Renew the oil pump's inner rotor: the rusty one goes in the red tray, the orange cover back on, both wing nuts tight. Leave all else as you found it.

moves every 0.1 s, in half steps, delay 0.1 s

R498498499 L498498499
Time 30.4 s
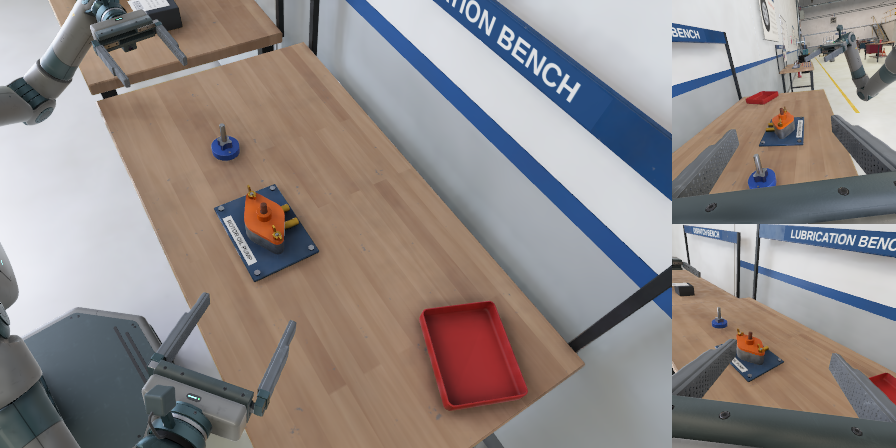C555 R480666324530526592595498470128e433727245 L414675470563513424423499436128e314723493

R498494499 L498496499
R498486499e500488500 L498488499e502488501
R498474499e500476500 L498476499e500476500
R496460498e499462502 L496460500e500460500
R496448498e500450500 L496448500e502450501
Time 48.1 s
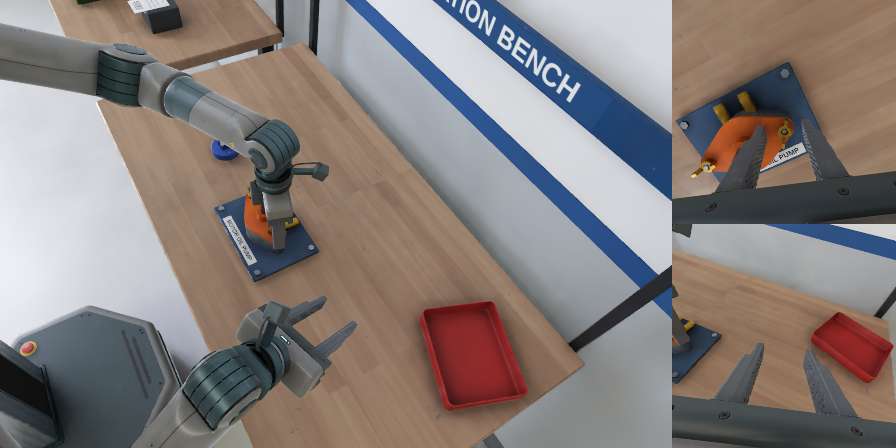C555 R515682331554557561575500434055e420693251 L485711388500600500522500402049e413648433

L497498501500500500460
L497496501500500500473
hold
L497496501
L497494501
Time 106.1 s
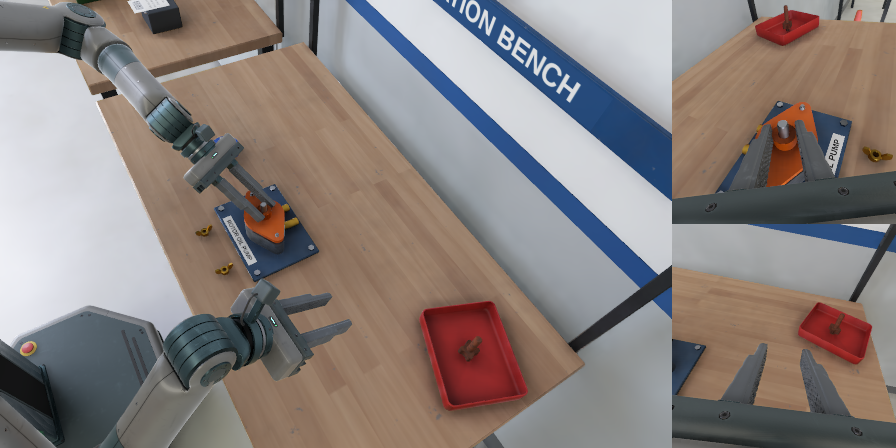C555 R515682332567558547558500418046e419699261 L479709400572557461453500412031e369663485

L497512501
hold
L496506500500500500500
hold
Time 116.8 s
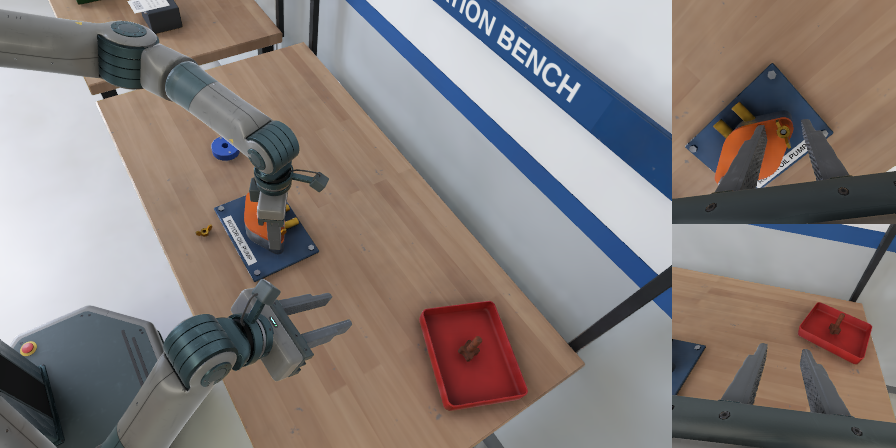C555 R515682332567558547558500418046e419699262 L485711388500600501494501400049e415639436

L497496501
hold
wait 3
L511488494
L525480483
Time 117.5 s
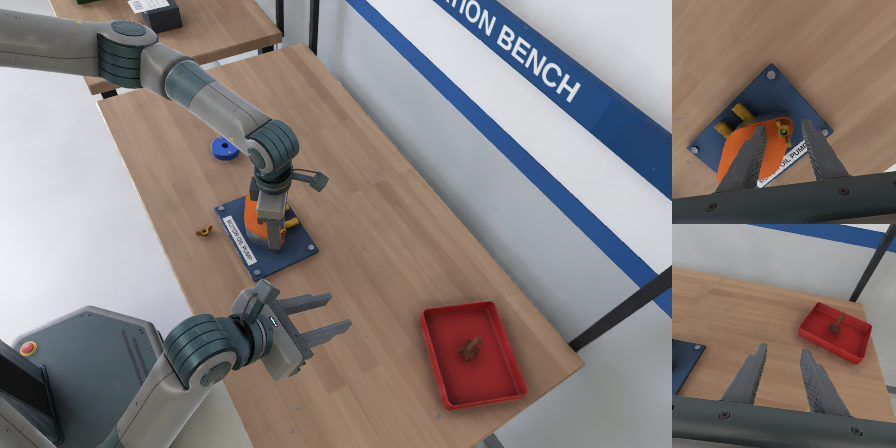C555 R515682332567558547558500418046e419699262 L485711388500600500494500400049e415639436

L536480464
L533488447
L512494435
L482496437e505510460
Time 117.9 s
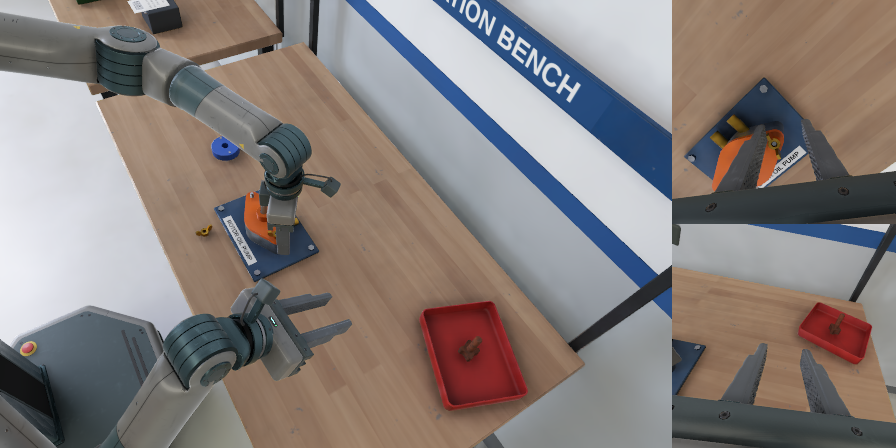C555 R515682332567558547557500418046e419699262 L491709382500600500494500400049e418636428

L446496454
L423498480
L422500517
L438500544
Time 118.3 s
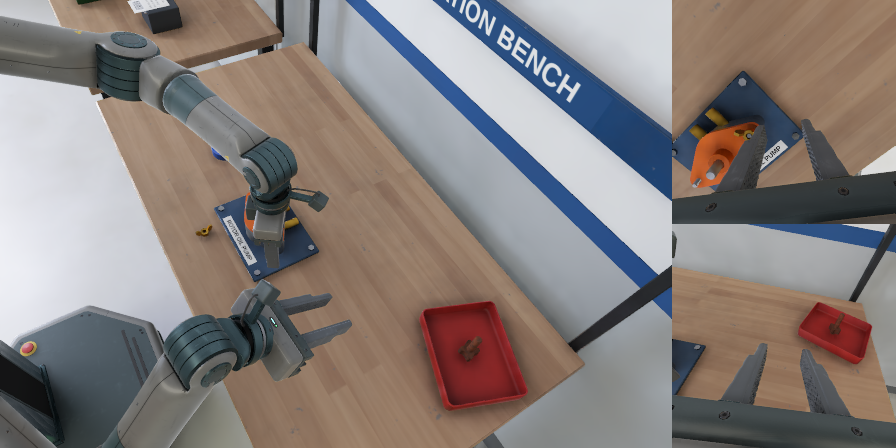C555 R515682332567558547558500418046e419699262 L484709375501600501493501400049e417638427

L475500564
L510500566
L546498549
L569498523
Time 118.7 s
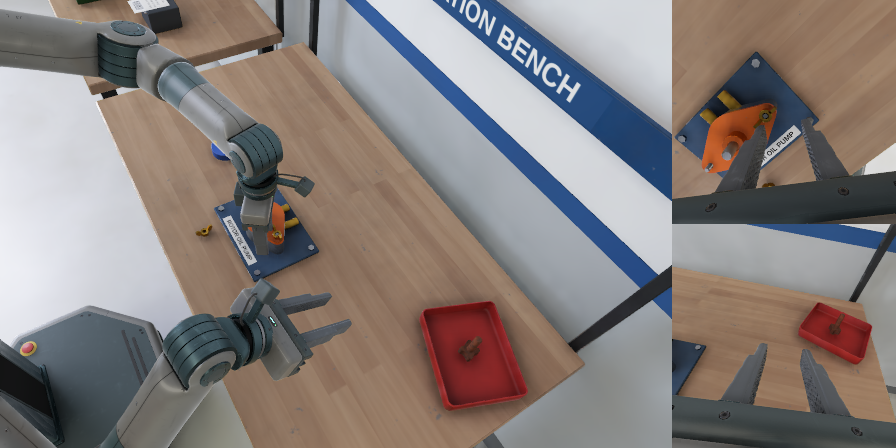C555 R515682332567558547558500418046e419699262 L480709384500600500493500400048e414640438

L570496486
L553498456
L517498438
L484498433
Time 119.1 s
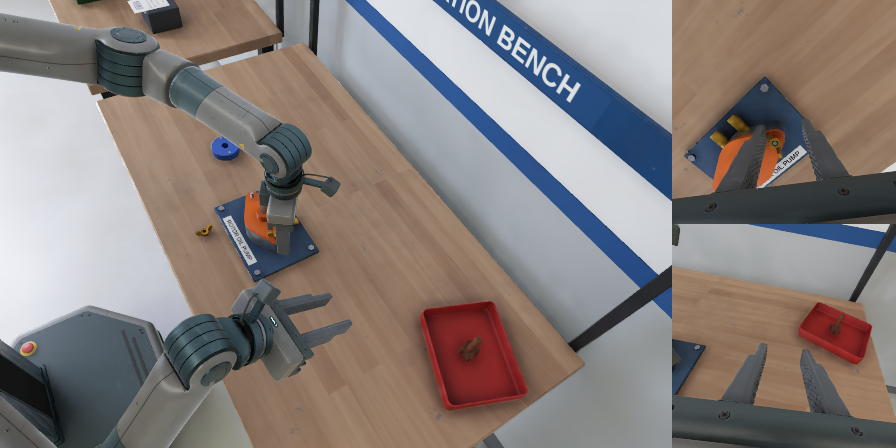C555 R515682332567558547557500418046e419699262 L490709382499600500494500400049e417637428

L447496452
L424498479
L424498518
L440500545
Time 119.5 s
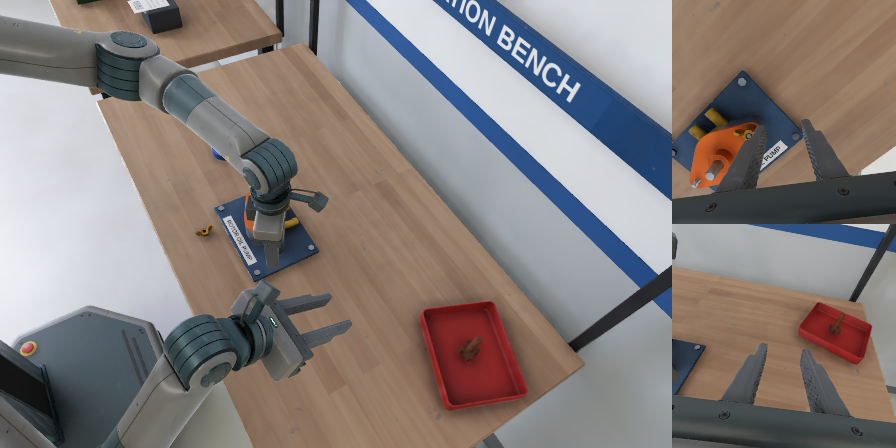C555 R515682332567558547558500418046e419699262 L482709376501600501493501400049e416639431

L475498564
L510500566
L546498549
L569498523
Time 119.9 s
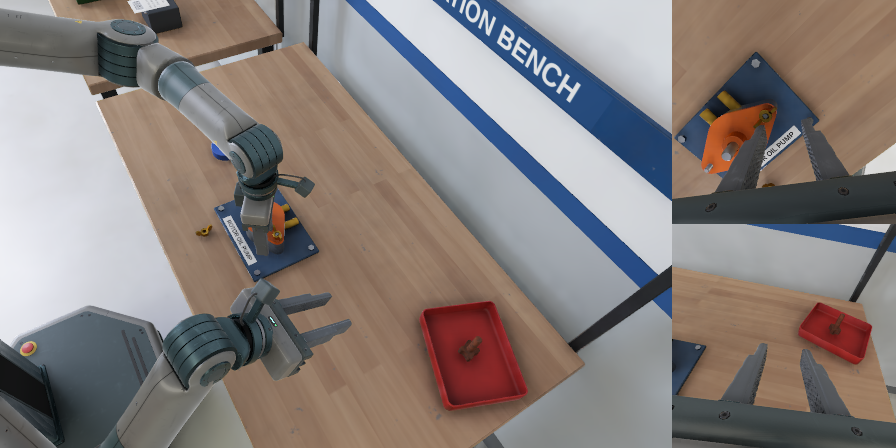C555 R515682332567558547558500418046e419699262 L481709385500600500493500400048e414639438

L568496485
L553498456
L517498438
L484496433
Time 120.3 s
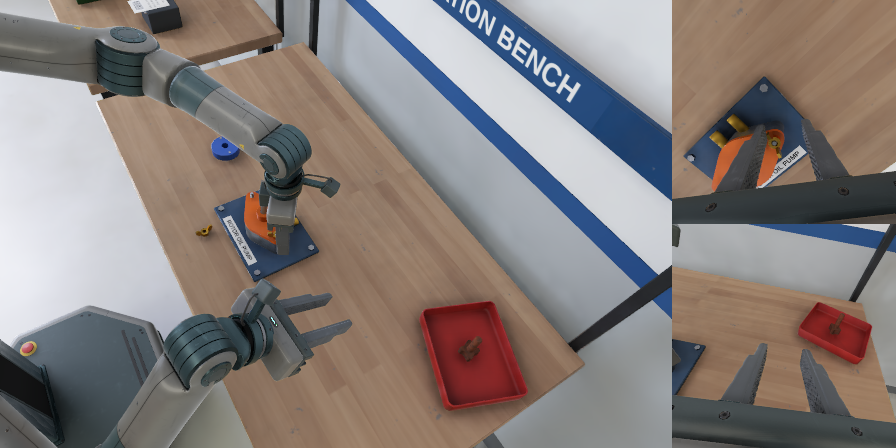C555 R515682332567558547557500418046e419699262 L490709382499600500494500400049e417637428

L447496452e491524511
L424496479e481530551
L424498518498500499500
L439498547
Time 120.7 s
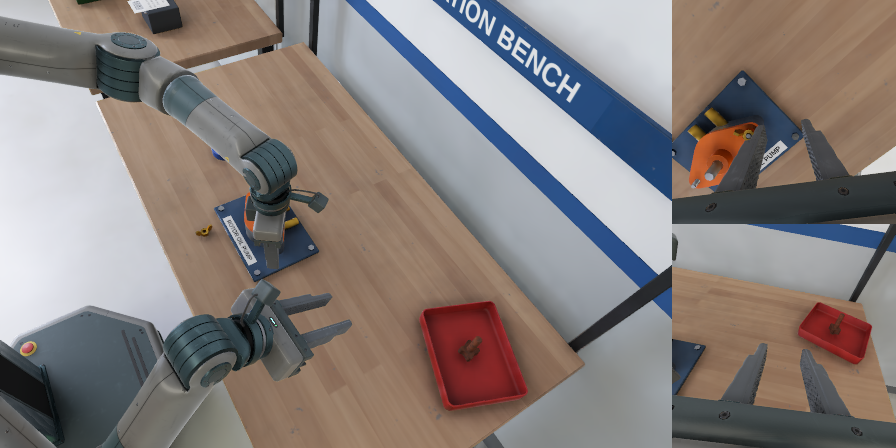C555 R515682332567558547558500418046e419699262 L483709375500600501493501400049e417639427

L475498564
L508500565
L542500543
L560498518
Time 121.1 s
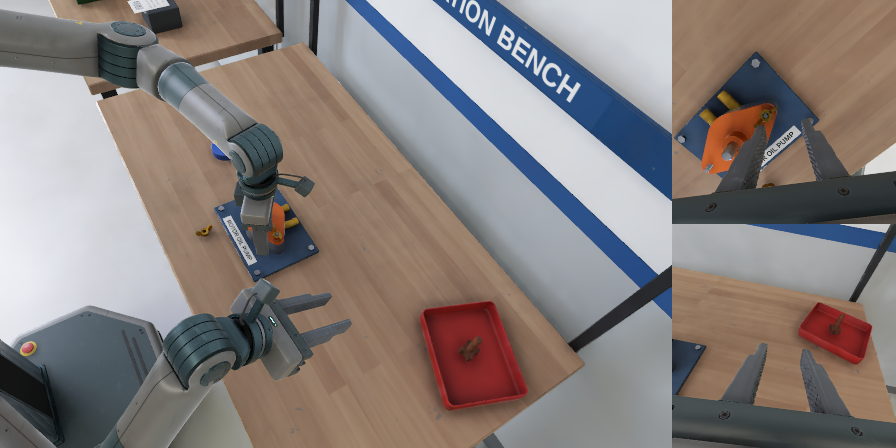C555 R515682332567558547558500418046e419699262 L480709384500600500493500400048e414641438

L542498510
L511502518501496498500
L490510522501478498500
L485516518501462498500
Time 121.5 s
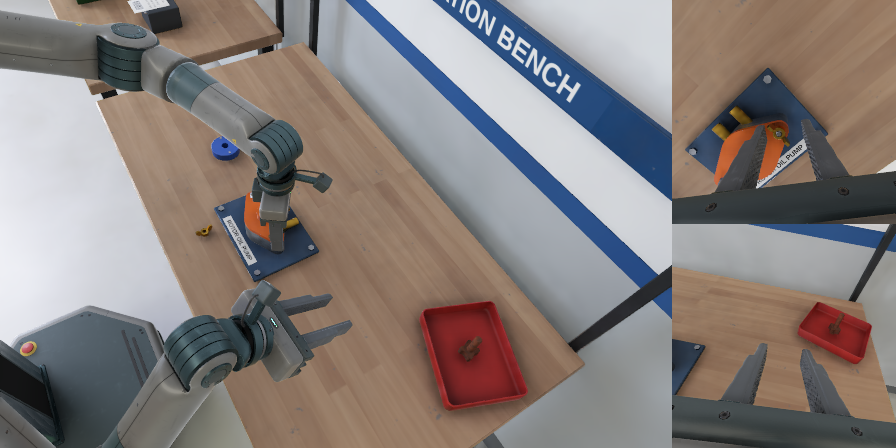C555 R515682331567558547558500418046e419699262 L486710386500600500495500400049e416639434

L490514507500464500500
L496508500500476500500
hold
hold
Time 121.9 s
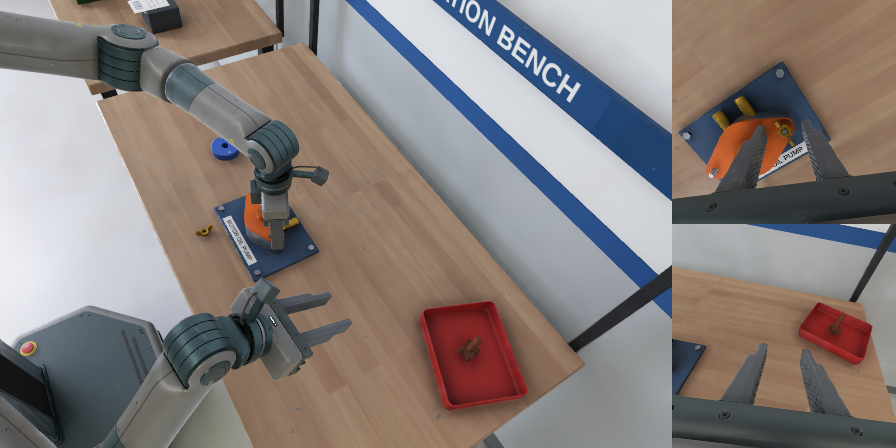C555 R515682332567558547558500418046e419699262 L485712388500600500512500401049e414641436

hold
hold
L497498503500500500460
L497498501500500500460
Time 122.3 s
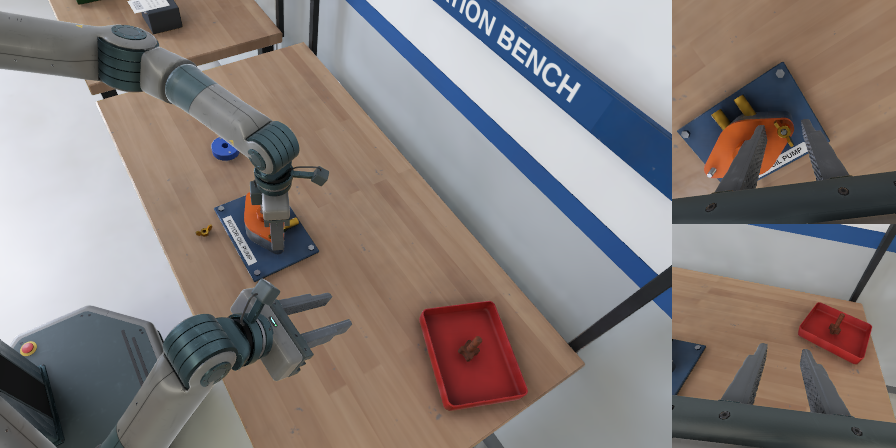C555 R515682332567558547558500418046e419699262 L485712388500600500513500401049e414641436

L497498501500500500460
L497498501500500500484
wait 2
L497498501500526500500
L497498501500570500500
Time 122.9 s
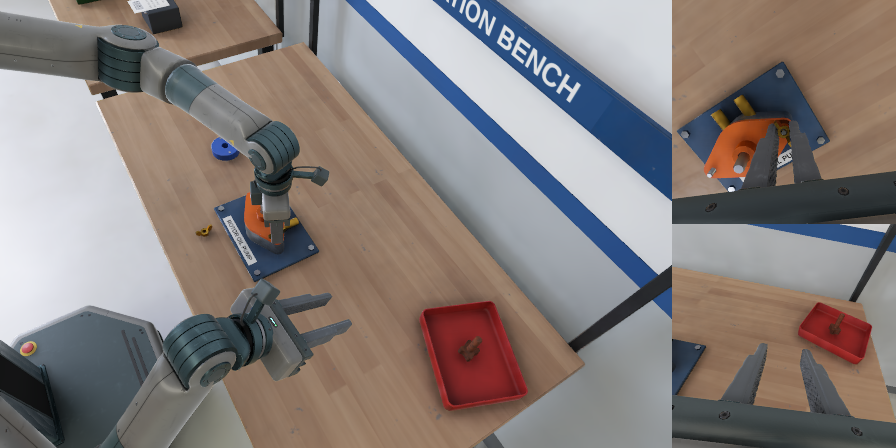C555 R515682332567558547558500418046e419699262 L485712388500600500513500401016e415641436

L497498501500612500500
L497498501500638500500
L497498501500646500500
L497498501500650500500
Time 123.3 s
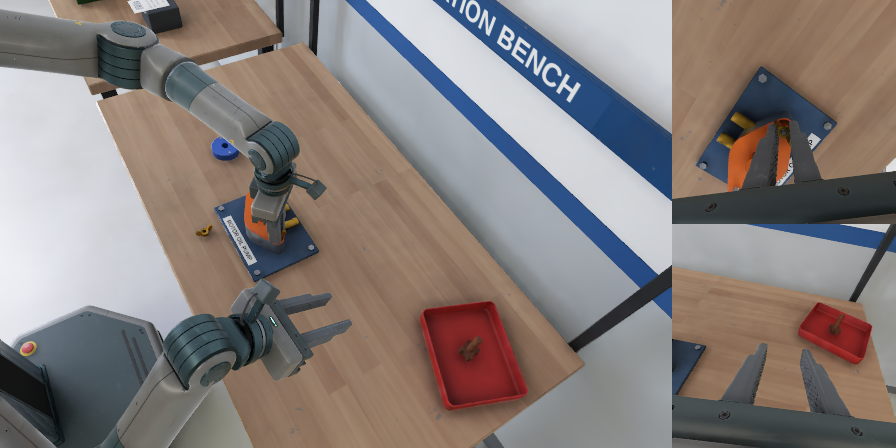C555 R515682332567558547558500418046e419699262 L485712388500600500456500410016e415638436

L497498501500652500500
L496498500500652500500
L496498500500652500500
L496498500500652500500
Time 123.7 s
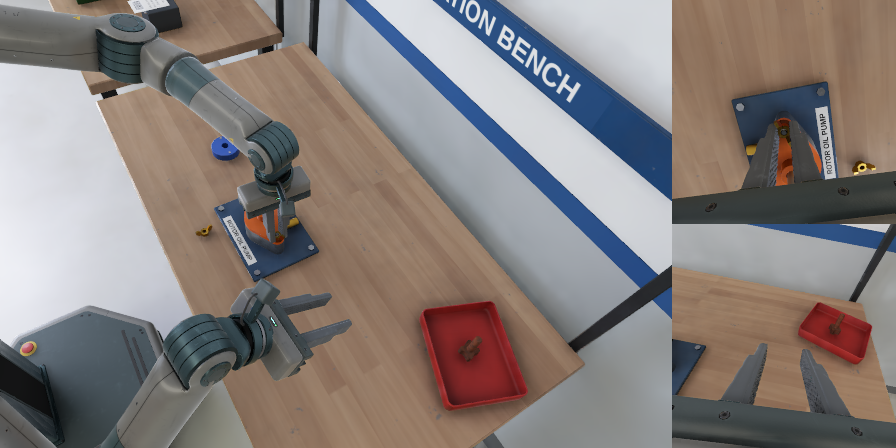C555 R515682332567558547558500418046e419699262 L485712388500600500408500462016e416636437

L496498500500640500500e502496496
L496498500500620500500
L496498500500600500500
L496498500500586500500
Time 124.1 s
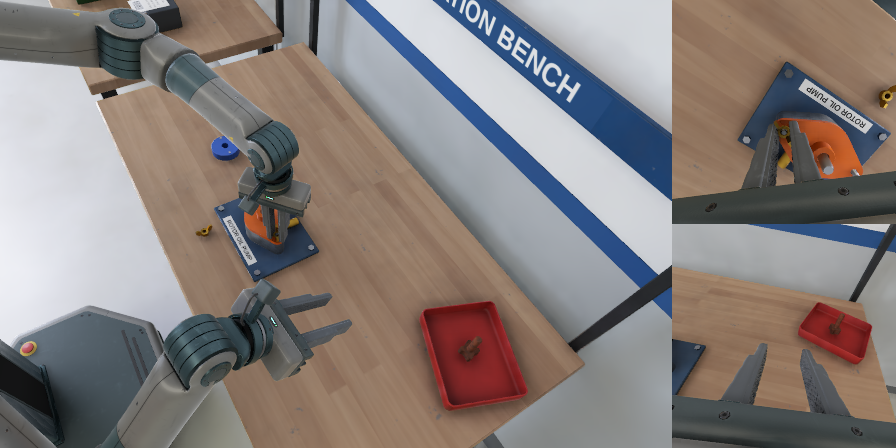C555 R515682332567558547558500418046e419699262 L485712388501600500407500538016e416634437

L496498500500582500500
L496498500500582500500
L496498500500574500500
L497498501500498500500
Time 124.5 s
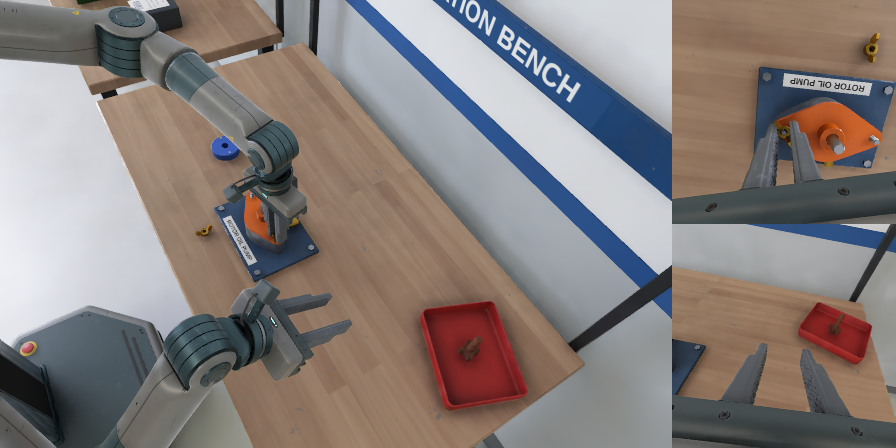C555 R515682332567558547558500418046e419699262 L485712388501600500436501577016e416633438

hold
hold
hold
hold
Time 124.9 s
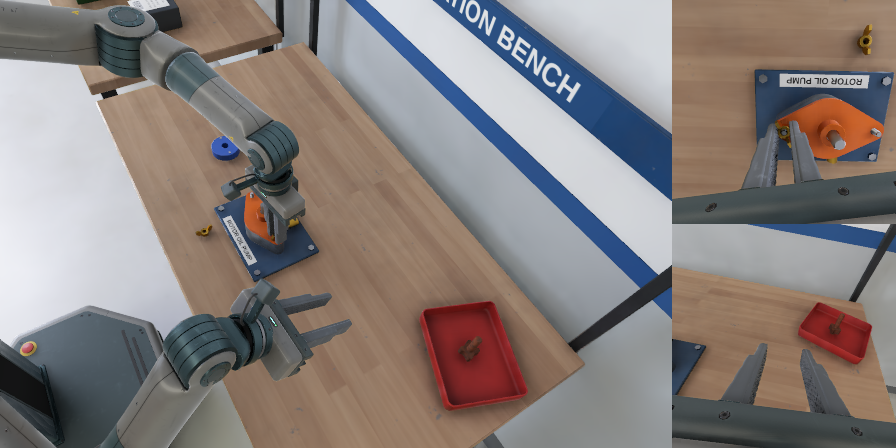C555 R515682332567558547558500418046e419699262 L485712388500600500434500576016e416633437

L497498501500494500522
hold
hold
hold
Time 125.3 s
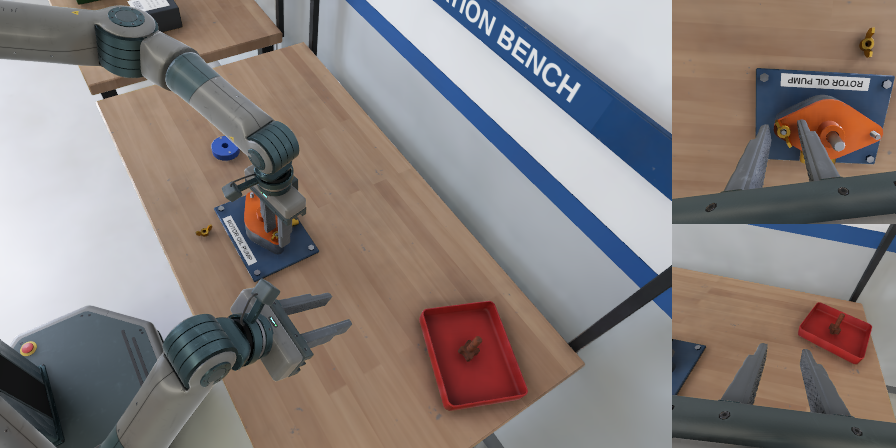C555 R515682332567558547558500418046e419699262 L485712388500600500432500574038e416633437

hold
L496492500
L496484500
L493474501500492500500
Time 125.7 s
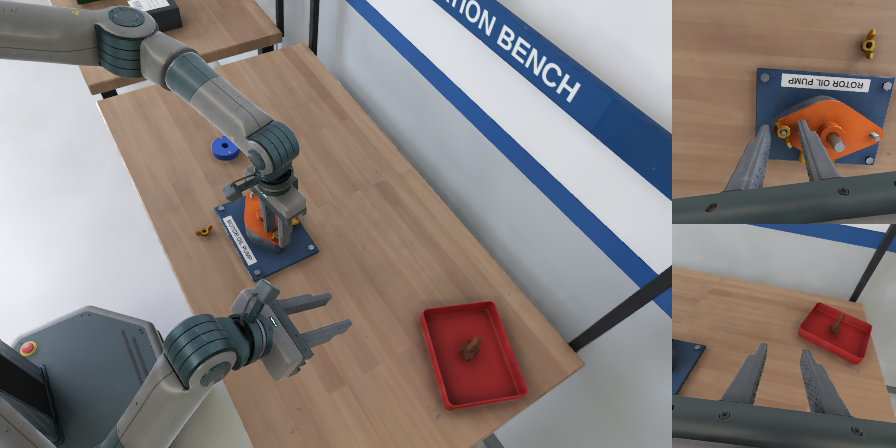C555 R515682332567558547558500418046e419699262 L485712388500600500432500573038e416633437

L488464503500482500496
L475460506498458499500
L461458509498434499500
L447466511500408500500e481510546
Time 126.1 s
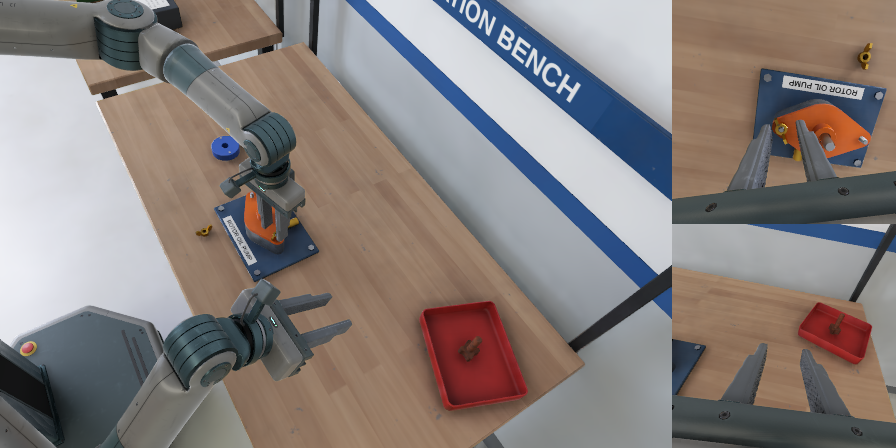C555 R515682332567558547558500418046e419699262 L483707388501600500423501563034e416631440

L437474513500388500500e475524550
L431484512499376502500
L428488513500370500500
L425492514499368502500
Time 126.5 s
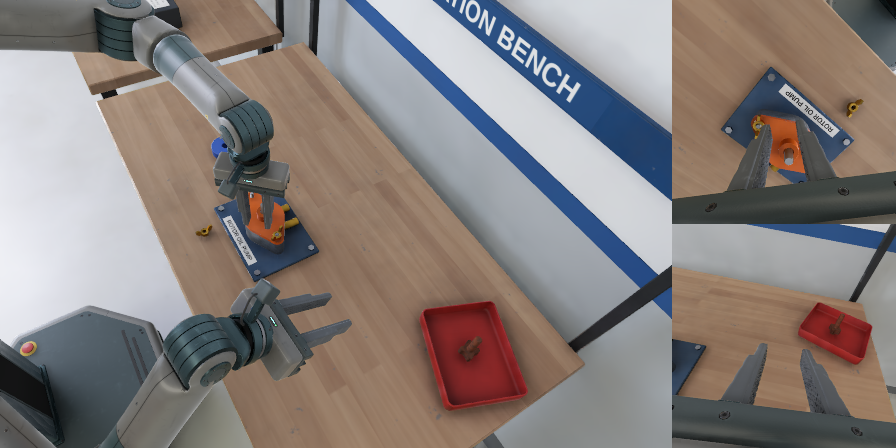C555 R515682332567558547558500418046e419699262 L474703390501600500400501509034e412633448

L425496514499366502500
L427504515497364501500
L427512515499362502500
L428518513500362500500
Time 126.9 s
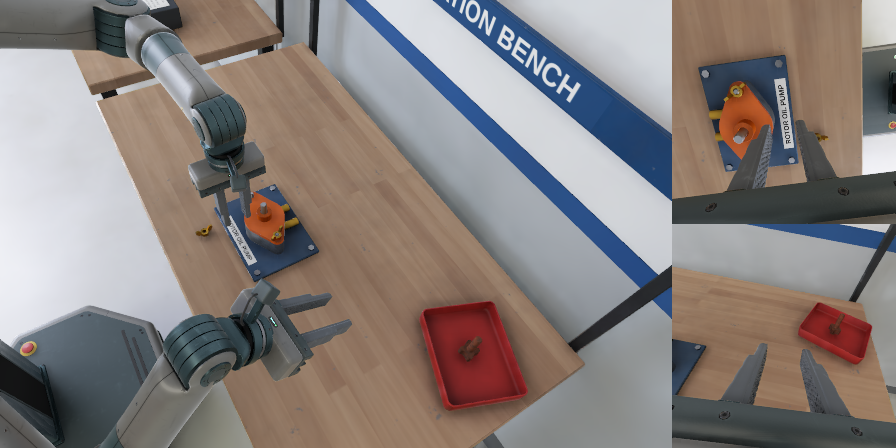C555 R515682332567558547558500418046e419699262 L463703393501600500420500440034e407638456

L426522513499360502500e461562528
L428526513500360500500e456572524
L430530514499360502500e454576519
L437532513499366502500e459560517
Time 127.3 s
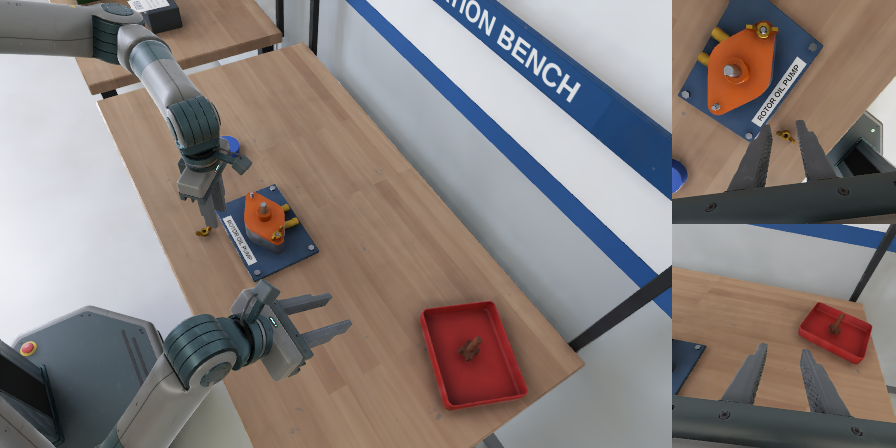C555 R515682332567558547558500418046e419699262 L452707395501600500484500401034e401647462

L448532509499378502500e470534517
L462530507500398500500e483508519
L476526504500422500500e491502511
L486518502500448500500
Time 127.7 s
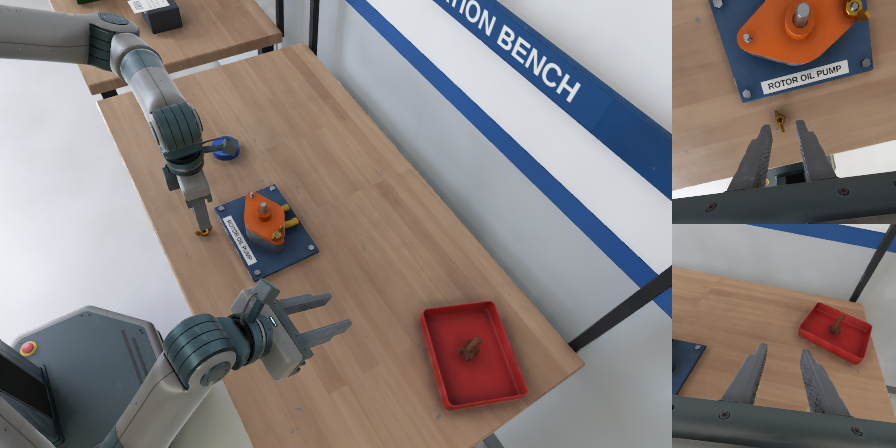C555 R515682332567558547558500418046e419699261 L444712396501600500547499412034e395654465

hold
L496504500
hold
hold
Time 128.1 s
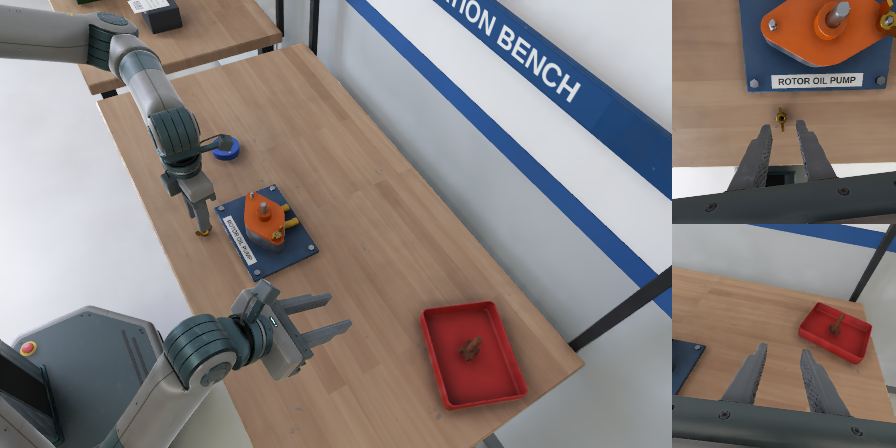C555 R515682332567558547558500418046e419699262 L443714396501600500561499421034e394655466

hold
L497504501
L497510503
L498522504502500501500
L499532506
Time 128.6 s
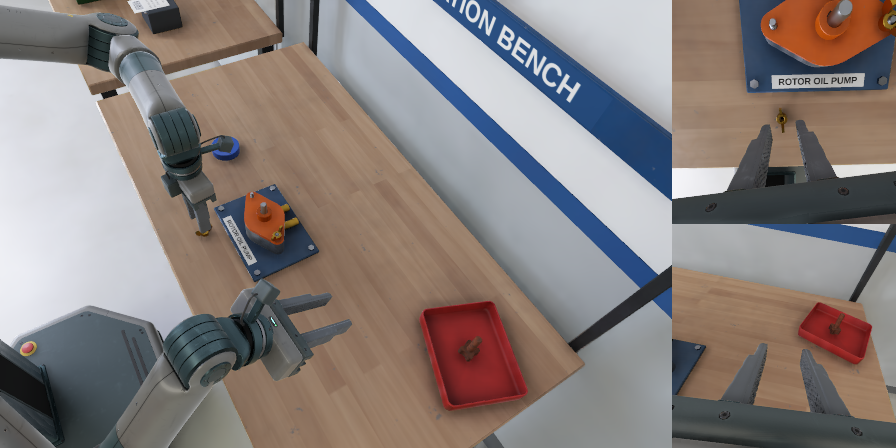C555 R515682332567558547558500418046e419699262 L443715397500600500561499421034e394655466

L499542506
L498546505500500500500
L498544505
L497536503
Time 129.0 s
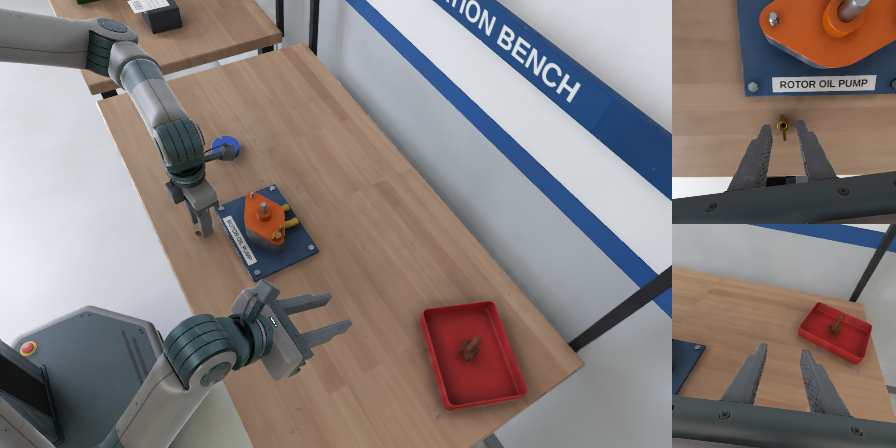C555 R515682332567558547558500418046e419699262 L443722397500600500561500421034e393658465

L497524501
L498514499
hold
hold
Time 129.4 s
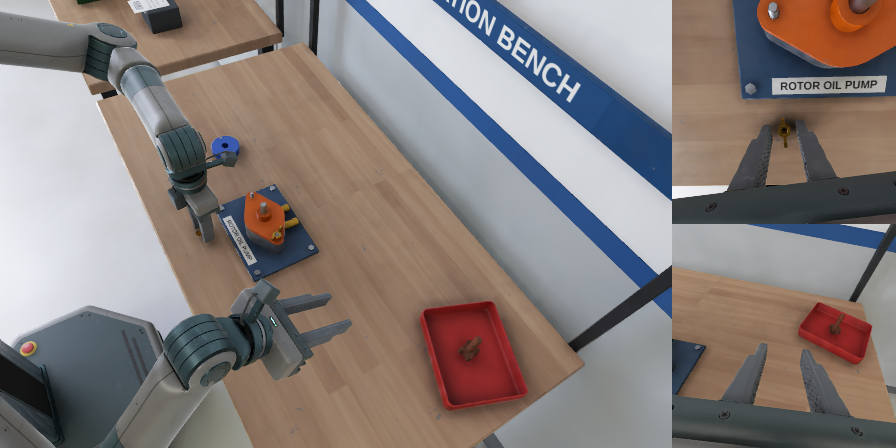C555 R515682332567558547558500418046e419699262 L443726397500600500561500421034e392660465

L497500501
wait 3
L497498501500500500466
hold
hold
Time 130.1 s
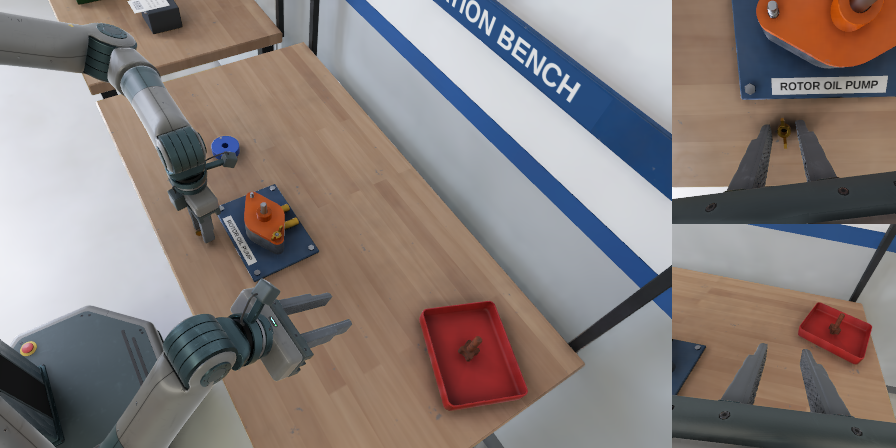C555 R515682332567558547558500418046e419699262 L443727397500600500561500421034e392660465

hold
L497496501
L497492501
L497484501
L499470502500496500500
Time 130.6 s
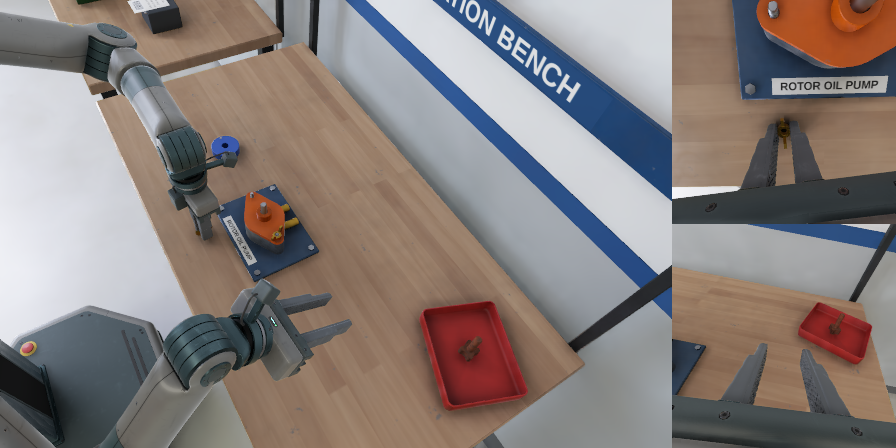C555 R515682332567558547558500418046e419699262 L443726398500600500561500421017e392660465

L503454503500490500500
L508434506500480500500
L515420511500470500500
L527416519500462500500
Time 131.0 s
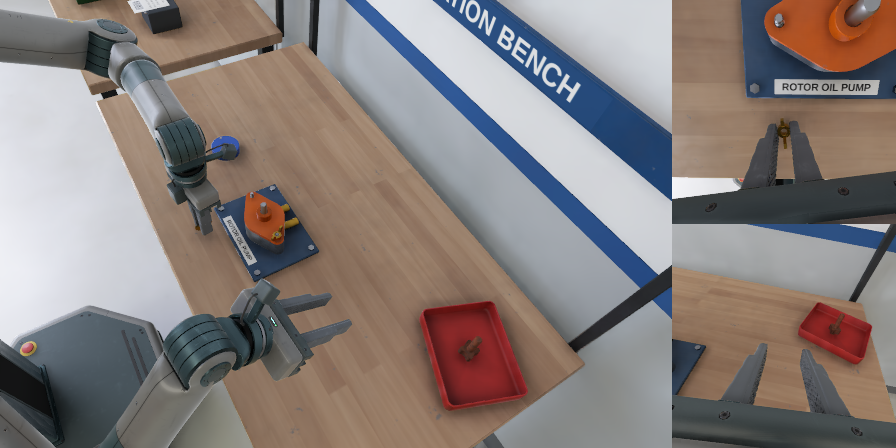C555 R515682332567558547558500418046e419699262 L444720398500600500565500424017e393658465

L538420528500456500500e523446508
L554434540500452500500e526436510
L566452548500450500500e523442506
L576472555500450500500
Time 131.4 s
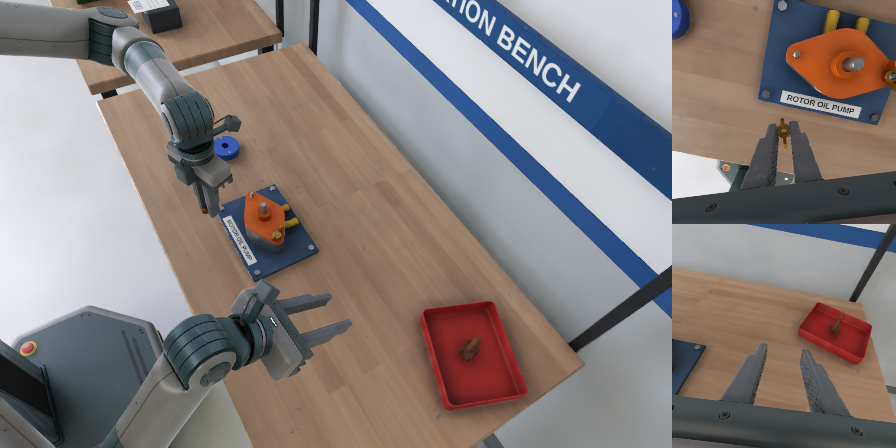C555 R515682332567558547558500418046e419699262 L451707403499600500582501443017e397648467

L578488555501454498500
L571500552501460498500
L559508544501468498500
L542514532501478498500
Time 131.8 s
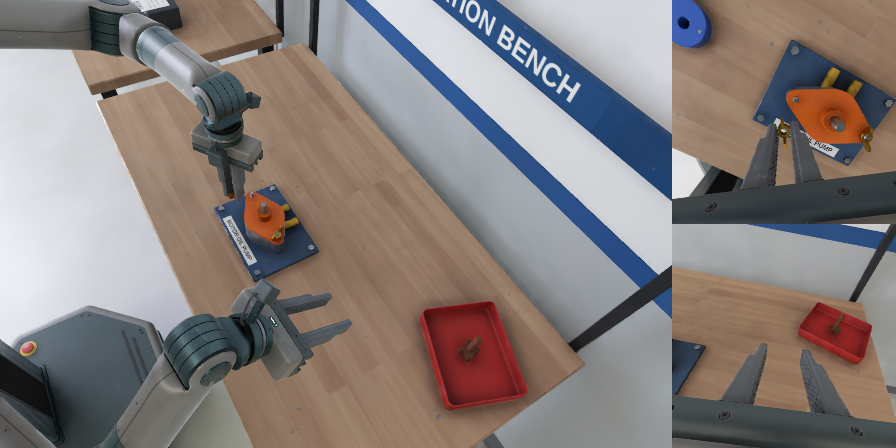C555 R515682332567558547558500418046e419699262 L462705410499600500593501463017e399645466

L529514522
L517512512
L507508508
hold
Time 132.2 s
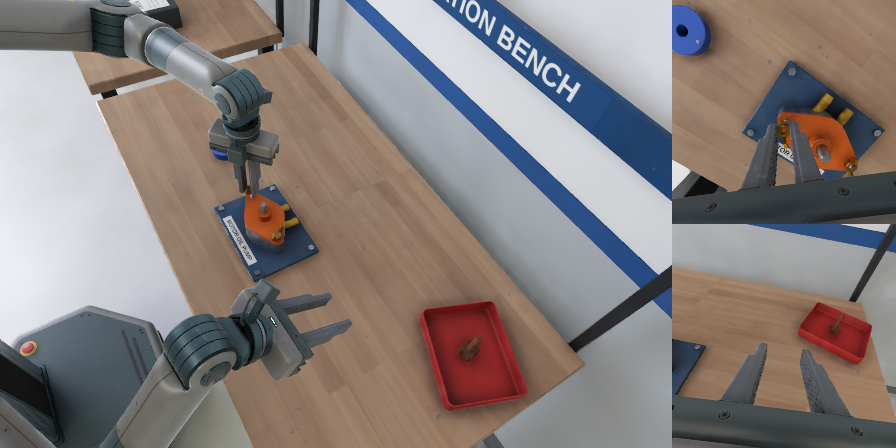C555 R515682332567558547558500418046e419699261 L469707414499600500596501472017e400645464

hold
hold
hold
L498502499
L498506499
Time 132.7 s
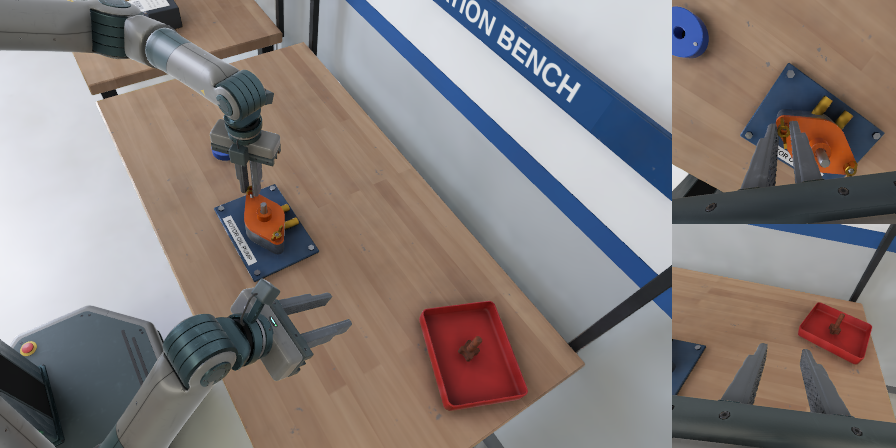C555 R515682332567558547558500418046e419699261 L469708415500600500596500472017e400645464

L498512499
L497516501
L497514501
L497512501
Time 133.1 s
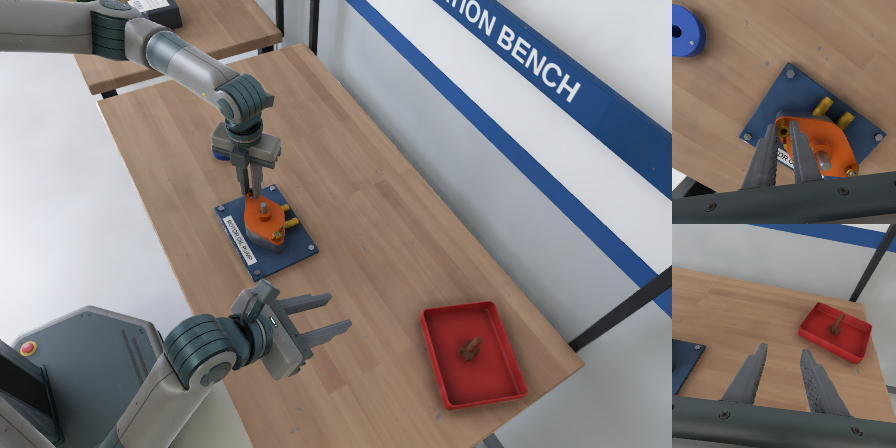C555 R515682332567558547558500418046e419699261 L469710415500600500596500472017e400646464

hold
hold
L497502501500546500500
L497502501500592500500
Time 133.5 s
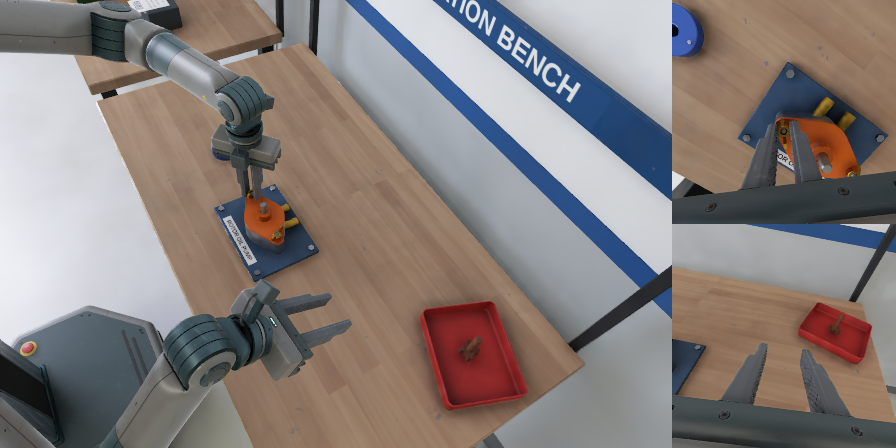C555 R515682332567558547558500418046e419699261 L469711414500600500596500472017e400647464

L497502501500630500500
L497502501500646500500
L497502501500652500500
L497502501500646500532
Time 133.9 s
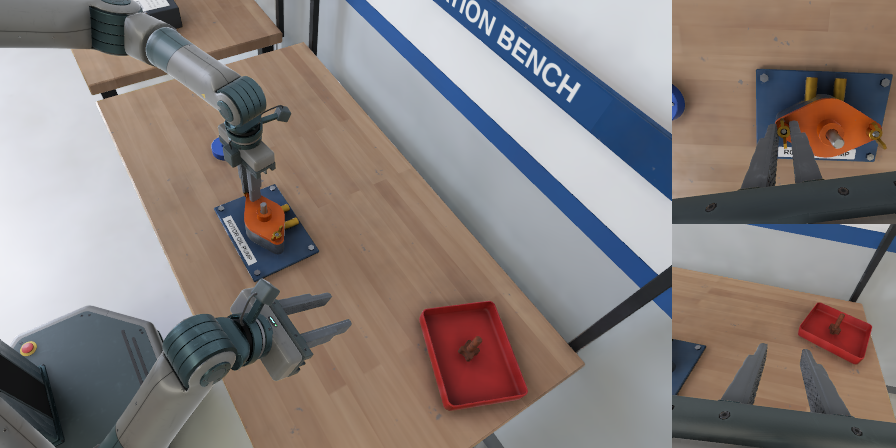C555 R515682332567558547558500418046e419699262 L469711415500600500558500418017e401643465

L497500501499608502500
L497496501
hold
hold
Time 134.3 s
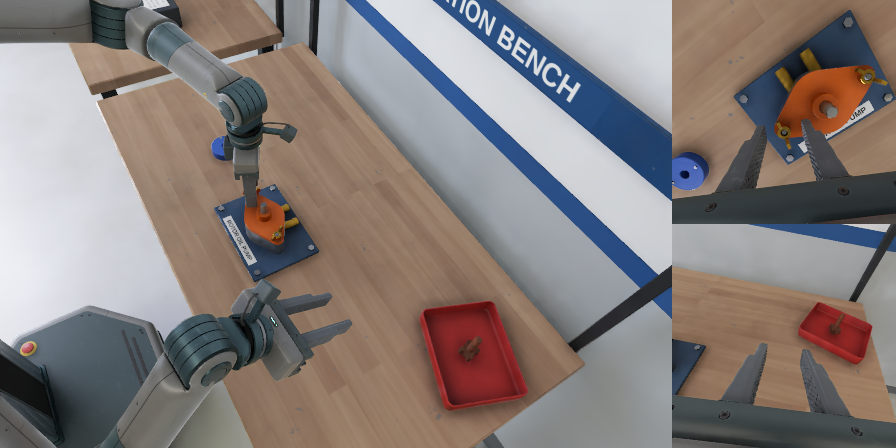C555 R515682332567558547558500418046e419699262 L469711415499600500505501400049e401640465

L496496500
hold
hold
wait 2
L481488507
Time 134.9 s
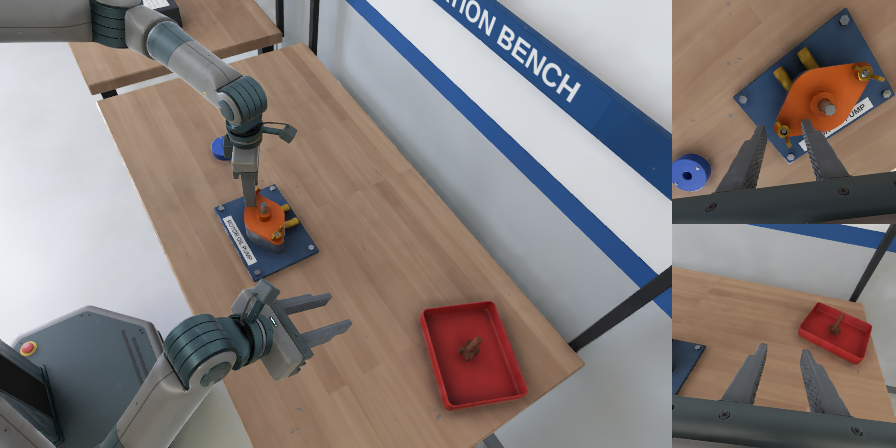C555 R515682332567558547558500418046e419699261 L469711415499600500504500400049e401639465

L466480517
L454480534
L454488552
L475494564
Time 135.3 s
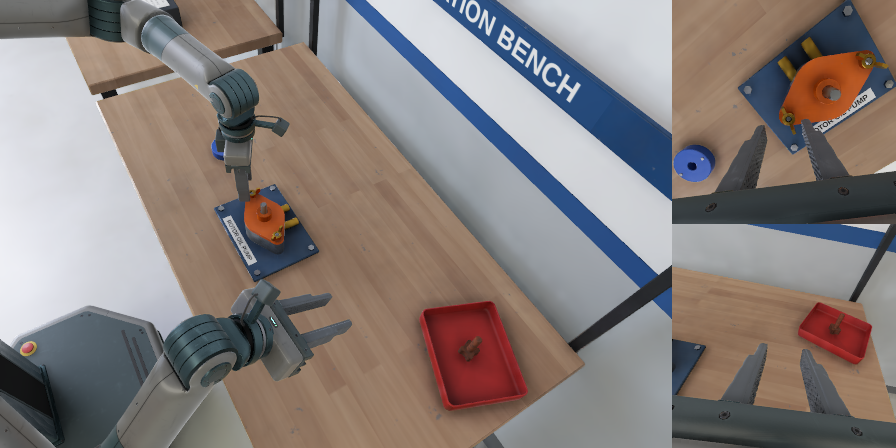C555 R515682332567558547558500418046e419699261 L465709418500600500504501400049e399638469

L506498569
L541498554500500500500
L568498529
L572498491
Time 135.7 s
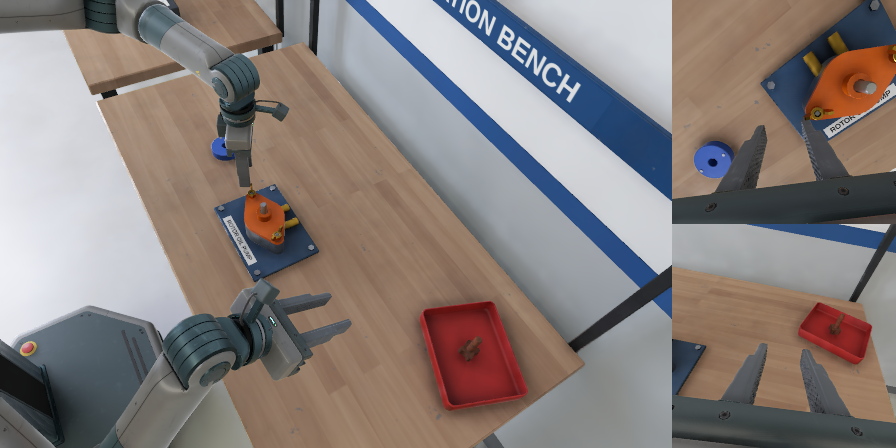C555 R515682332567558547558500418046e419699261 L466709427499600500504500400049e395638475

L559498461
L526498439
L490498434
L453498448
